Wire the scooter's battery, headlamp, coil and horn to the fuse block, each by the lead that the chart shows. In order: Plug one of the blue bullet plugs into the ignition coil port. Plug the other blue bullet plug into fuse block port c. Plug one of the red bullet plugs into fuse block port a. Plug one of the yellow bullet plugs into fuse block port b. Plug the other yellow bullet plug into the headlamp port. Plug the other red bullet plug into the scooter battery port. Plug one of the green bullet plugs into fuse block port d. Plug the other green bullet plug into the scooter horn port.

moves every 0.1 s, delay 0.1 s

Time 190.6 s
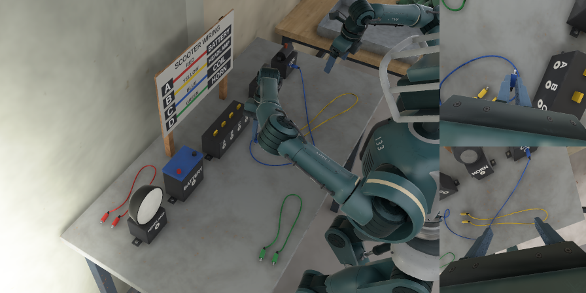C546 R595727563485598515568500573088e673694575 L528765514486595472411500546011e534699456

L501501506500519500500
L501501506500519500500
L501501505500519500500
L500501505501519500500
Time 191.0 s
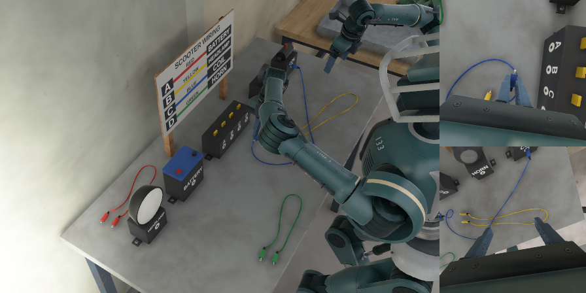C546 R595727563485598515568500573088e673694575 L529765517478595477429500570011e534699456

L500501505500519499500
L500501505500518499500
L501502505500518500500
L501502505500519500500
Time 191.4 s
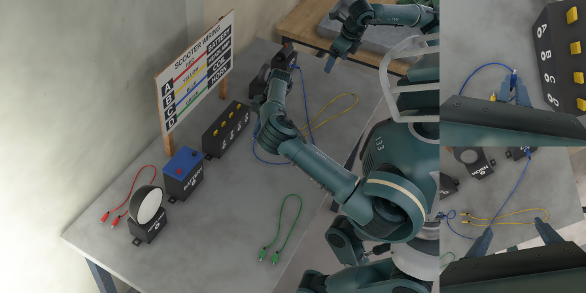C546 R595727563485598515568500573088e673694575 L529766519473595485452500588011e533698454

L500502506500519500500
L499502506500519500500
L499501505500519500500
L499501505500519500500
